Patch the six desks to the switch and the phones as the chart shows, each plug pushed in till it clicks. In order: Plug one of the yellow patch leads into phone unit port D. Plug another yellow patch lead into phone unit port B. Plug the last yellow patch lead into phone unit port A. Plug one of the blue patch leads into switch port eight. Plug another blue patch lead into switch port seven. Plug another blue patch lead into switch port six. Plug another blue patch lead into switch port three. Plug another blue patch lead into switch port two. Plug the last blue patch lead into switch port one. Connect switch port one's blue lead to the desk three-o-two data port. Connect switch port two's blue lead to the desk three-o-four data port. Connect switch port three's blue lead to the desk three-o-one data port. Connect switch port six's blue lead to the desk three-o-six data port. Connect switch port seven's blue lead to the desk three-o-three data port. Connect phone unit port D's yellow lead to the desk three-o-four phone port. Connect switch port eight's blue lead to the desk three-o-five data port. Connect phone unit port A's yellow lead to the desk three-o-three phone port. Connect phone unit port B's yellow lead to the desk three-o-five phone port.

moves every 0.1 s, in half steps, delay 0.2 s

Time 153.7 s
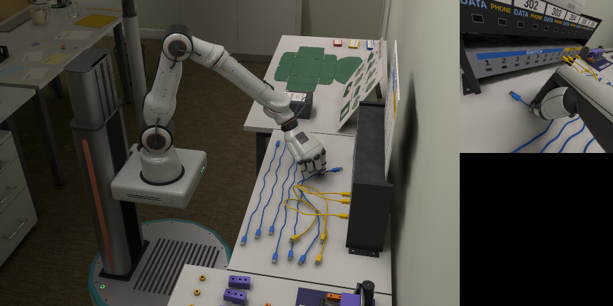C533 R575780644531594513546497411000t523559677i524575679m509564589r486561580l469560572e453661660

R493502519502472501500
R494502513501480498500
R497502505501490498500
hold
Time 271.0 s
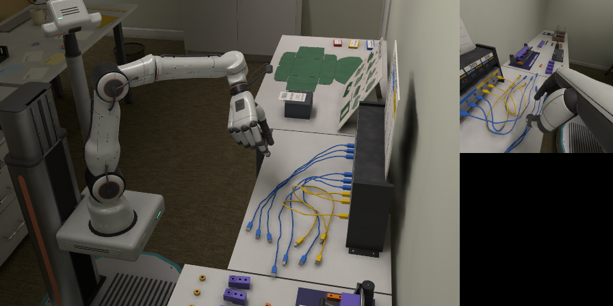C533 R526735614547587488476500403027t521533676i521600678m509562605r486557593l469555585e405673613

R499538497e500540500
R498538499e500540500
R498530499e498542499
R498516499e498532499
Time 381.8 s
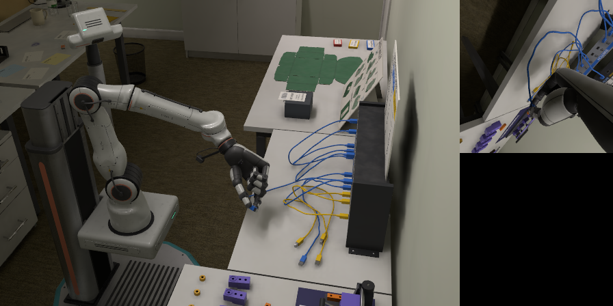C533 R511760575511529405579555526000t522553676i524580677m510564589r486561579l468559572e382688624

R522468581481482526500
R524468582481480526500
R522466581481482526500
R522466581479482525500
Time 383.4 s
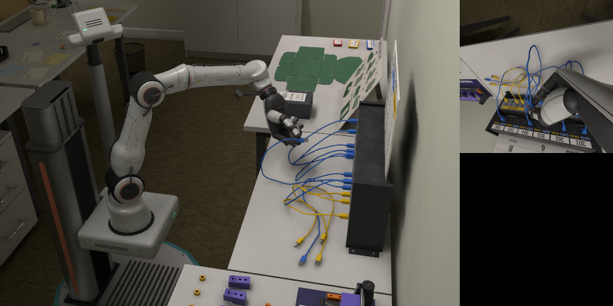C533 R554737630554501416507600506000t522553676i524580677m510564589r486561579l468559572e430693640

R539498499495492504500
hold
hold
R497496498t502511496i501488496
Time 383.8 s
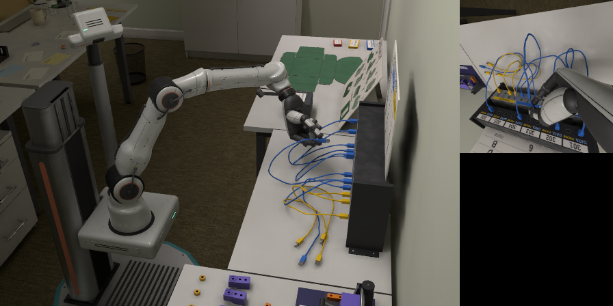C533 R570738630559501419499600500000t522553676i524580677m510564589r486561579l468559572e442700643

Rt502506498i500493498
hold
hold
R498496496
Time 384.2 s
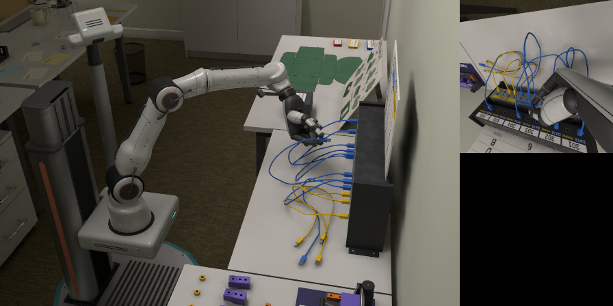C533 R570738630560500420500600500000t522552676i523581678m510564589r486561579l468559572e441699643

hold
hold
hold
R514500497
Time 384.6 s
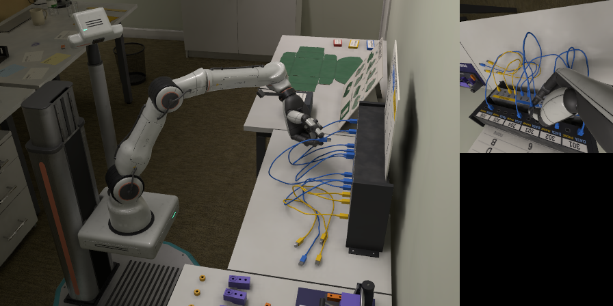C533 R570737630560500420500600500000t523552676i523581678m510564589r486561579l468559572e441699643

R533500493503500499500
R556502486
R569500485503500499500t499507498
R562502485503500499500t500509498i502490497
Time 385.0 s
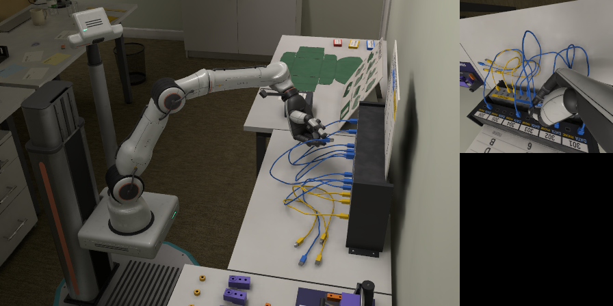C533 R574738629559500420500600501000t523552676i523581678m510564589r486561579l468559572e444701644

R542498489502500501500t500511497i502488496
R519496493t501513496i502486495
Rt501515495i502484494
R498498499499498497500t501517494i503482493
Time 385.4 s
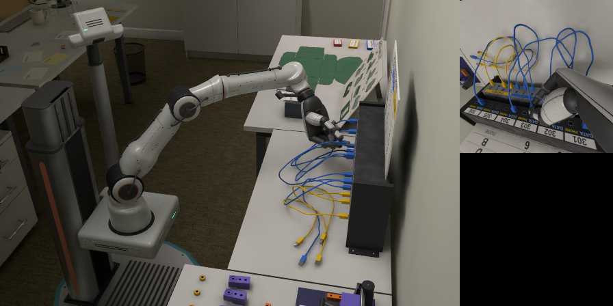C533 R586739626559503419499600503000t522553676i523581678m510564589r486561579l468559572e456710646

Rt501518494i503481493
Rt501512496i502487496
R498496499t500507498i501492498
R501496498503502495500
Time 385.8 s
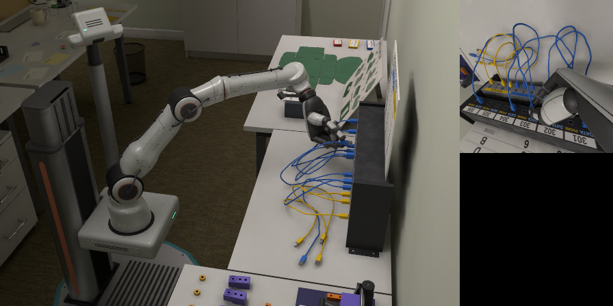C533 R587739626559502420500600502000t522553676i523580678m510564589r486561579l468559572e456710645

R506496499504502493500
R509496496503500495500
R510496495502500497500t501510497i502488496
R509498494t501512497i502486496
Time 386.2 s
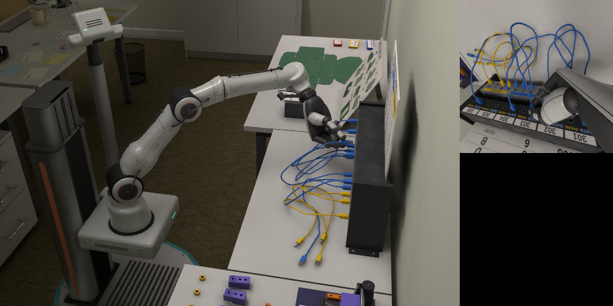C533 R588738626559502419502600504000t521553676i523581678m510564589r486561579l468559572e456711645

R508498495t501514496i502485495
R508496495t502516495i503483494
R505494496t502519494i504480493
R503496495t502520493
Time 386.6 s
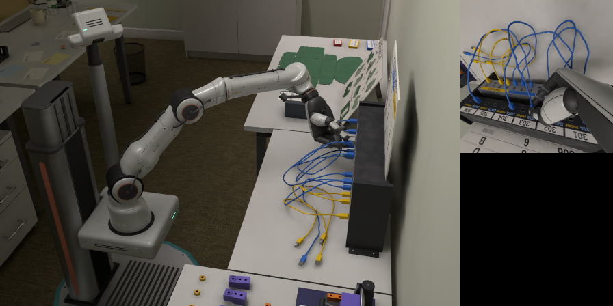C533 R590738626559502419503600505000t521553676i523581678m510564589r486561579l468559572e458712645

hold
Ri502479492
hold
hold
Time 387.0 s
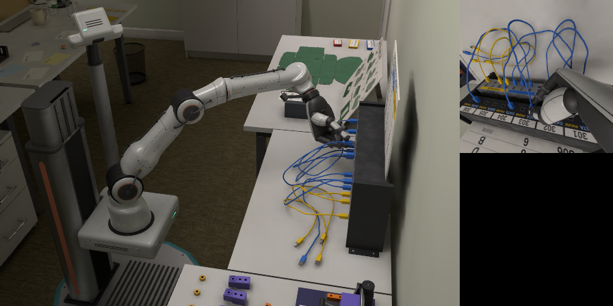C533 R591738626559502420503600505000t522553676i524580678m510564589r486561579l468559572e458712645

R503496495
R506496494
R509496494
R510496492
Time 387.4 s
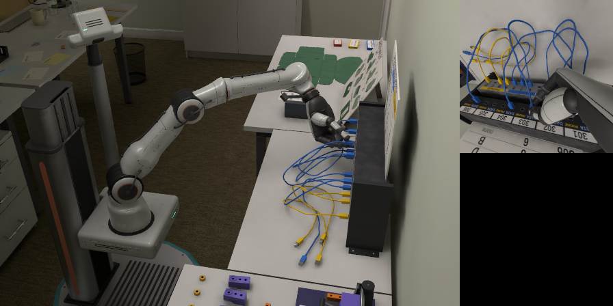C533 R591738626559502420503600505000t522553676i523580678m510564589r486561579l468559572e458713645

hold
hold
hold
R502494494
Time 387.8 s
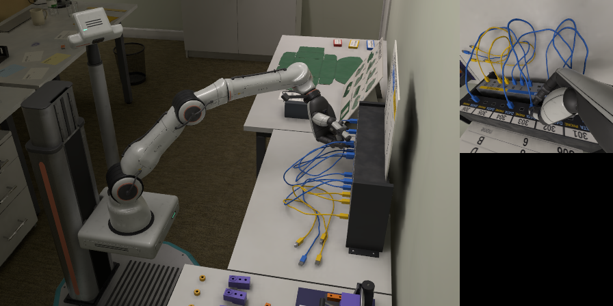C533 R592739626559502420503600505000t522553676i523580678m510564589r486561579l468559572e460714646

R499494494501502498500
R499492494509502496500
R500490496518502495500
R502492494
R503494495507500497500
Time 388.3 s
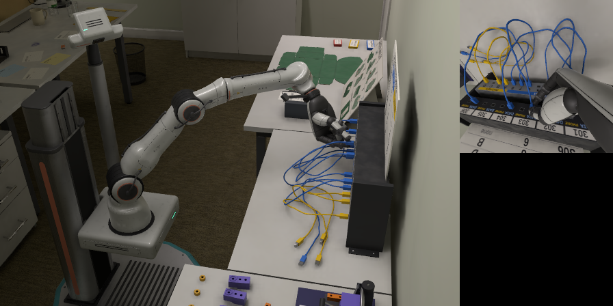C533 R591738626559504420505599509000t522553676i523580678m510564589r486561579l468559572e459713645

R506494494
hold
hold
hold
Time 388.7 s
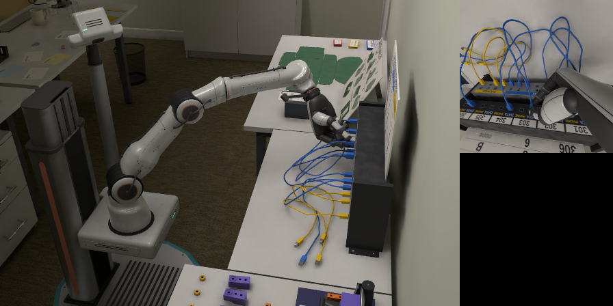C533 R592738626560507420506599513000t522553676i523580678m510564589r486562579l468559572e458712644

R502494494
R499494494
R499498494
R498502496
hold
R500500496
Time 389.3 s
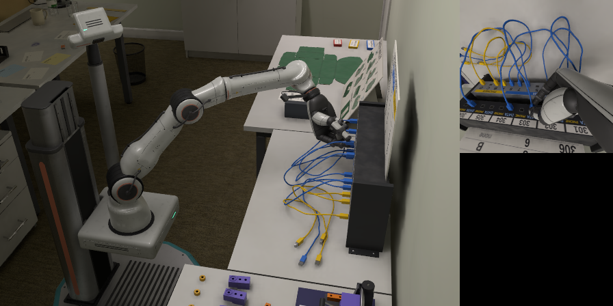C533 R592738626560507420506599513000t521553676i523580678m510564589r486562579l468559572e458711644

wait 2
R500496496
R500492496
R499488497
R499486497
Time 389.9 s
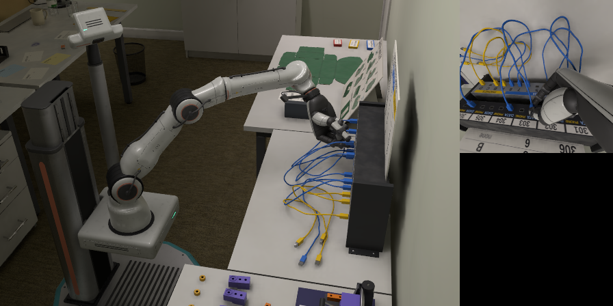C533 R592739626560507420506599513000t521553676i523580678m510564589r486562579l468559572e458711644

R500486496
hold
hold
R503494495
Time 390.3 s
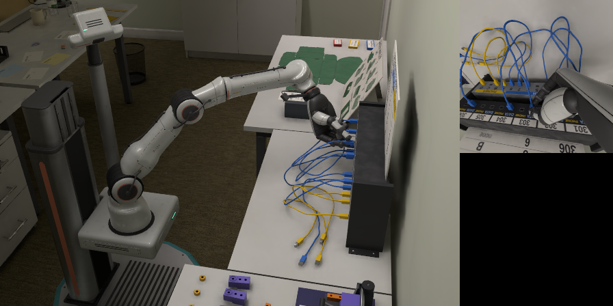C533 R592738626560507420506599513000t521553676i523580678m510564589r486562579l468559572e458712644

R506496494
R506496494
hold
hold
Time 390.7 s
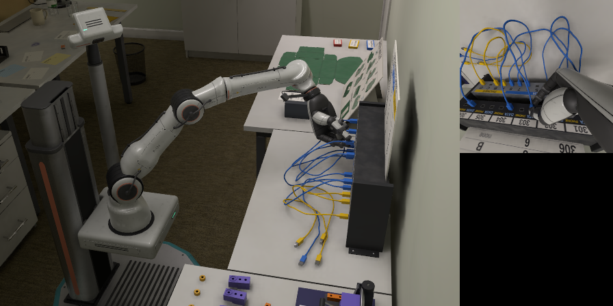C533 R592738626560507420506599513000t521553676i523580678m510564589r486562579l468559572e458712644

R502496494
Ri504480492
Rt501514496i502486495m500500503r500499502l501499502
R500496496500502500500t500502498i500498498m499499506r500497508l501497508
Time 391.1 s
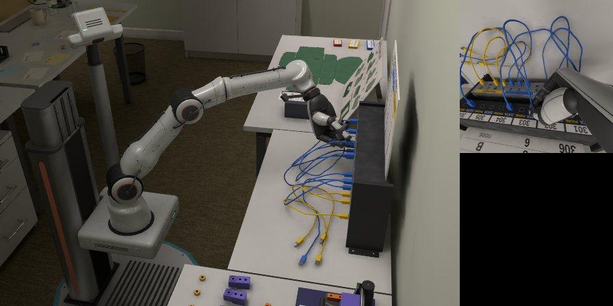C533 R592738626560507420506599513000t521553676i523580678m510564589r486562579l468559572e458712644

Rt500495500i499506500m499496512r500495510l501498508
Rt500493500i499507500m499498513r500497512l501498510
Rt500493501m500500511r500499510l501499507
R502498494t500497500m500502508r500501508l501499506
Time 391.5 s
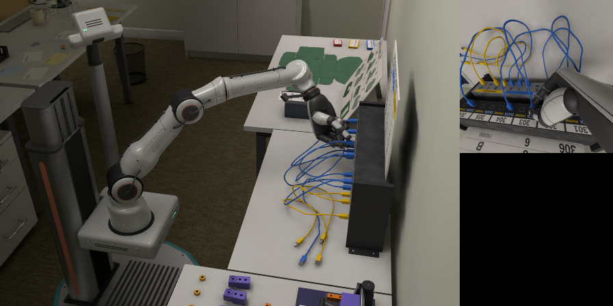C533 R592738626560507420506599513001t521550676i523583678m509561598r486557586l469556579e458712644

Rm500501505r500500507l501500504
Rt500501500i500499500m500501503r500501507
R495504492491504504500l501500500
R486506491484504506500t500502500i500497500m500500499r500502502l500500498
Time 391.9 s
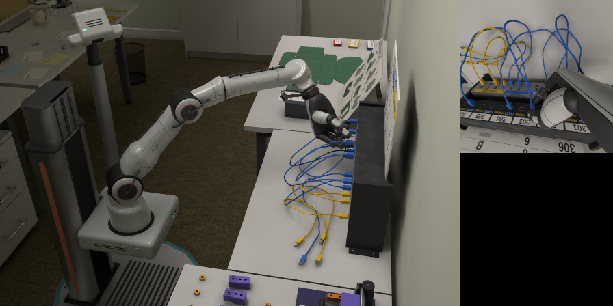C533 R591737626561507421506599514008t521546676i522588678m509562608r486556593l470555587e457711644

R481508493481504507500t500504500i500495500m500499497r500501500
R478508491481504507500t500504500i500494500r500501499
R485502493488504504500t500504500i501494500m500500498
R493498496t500504500i501494500
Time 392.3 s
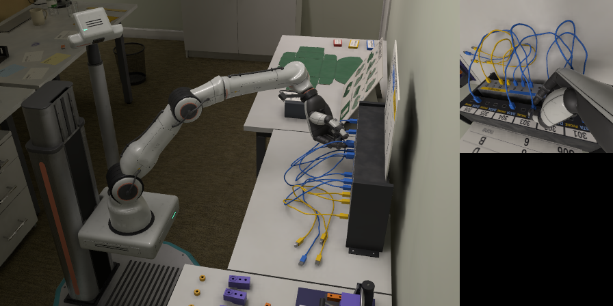C533 R589738626560502420502600504003t521548676i522584678m509562607r486557595l470555585e456710645

Rt500504500i501494500
Rt500504500
Rt500504500i500500499
Rt500502499i500495498
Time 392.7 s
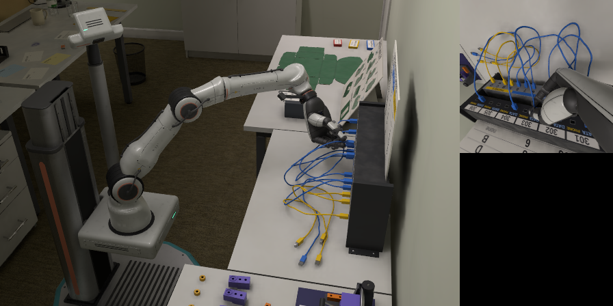C533 R588738625559500419501600500000t521553677i523578679m509562606r486557594l470555585e456710645

Rt501508497i502488496m500500497r499500497l500500497
Rt501514495i503481494m500499495r500500496l501500496
Rt502518494i504479493r500500496l501501496
R498498499500500500500m500500495r500500496l501501496
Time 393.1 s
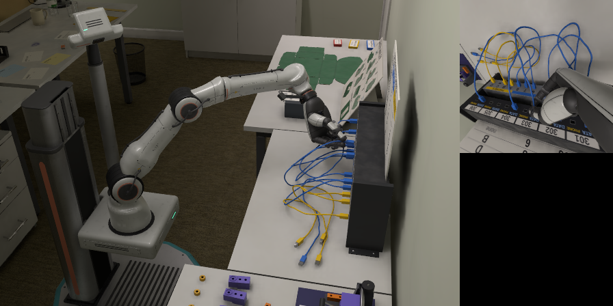C533 R588738625559500419501600500000t521554676i523576678m509562604r486557592l469556583e457711645

R500498500t502519494m500500495r500500496l501501496
R504498500t501520493i502480492r500500496
R508498498t501520493m500500496r500501496l500501497
R510498495m500500496r500501496l500501497
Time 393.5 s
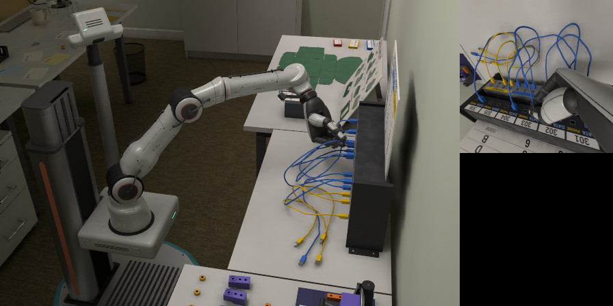C533 R588738625559500419500600500000t522554677i525574678m509562597r486557587l470557578e457711645

R514496492t502520493m500500496r499501496l500501497
R517496492m500501496r499501497l500501497
R520498491
R520498491m500502498r500502498l500501498
